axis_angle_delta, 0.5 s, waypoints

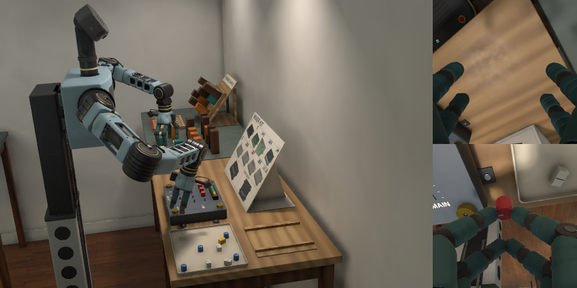R 306 -213 94, -33 6 -94, -19 -98 0, 11, tips 19 -14 130, 19 13 130, -19 7 128, -19 -5 128. L 329 333 156, 0 0 -100, 60 80 0, 80, tips 19 48 131, 19 -48 131, -19 -47 131, -19 47 131. Base. Camera 181 -1826 902, 16 93 -34, 98 -18 -4

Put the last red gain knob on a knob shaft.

right position: 6.9 8.8 0.2; rotation: 0.01 0.00 -1.00 56.0; gripper: 0.0; thumb: 0.0 0.9 -0.4; index: 0.0 -1.5 -0.6; middle: 0.0 -0.7 -0.3; ring: 0.0 0.7 -0.4
left position: 0.0 0.0 0.0; gripper: 8.0; thumb: 0.0 0.0 0.0; index: 0.0 0.0 0.0; middle: 0.0 0.0 0.0; ring: 0.0 0.0 0.0
base: 0.0 0.0 0.0
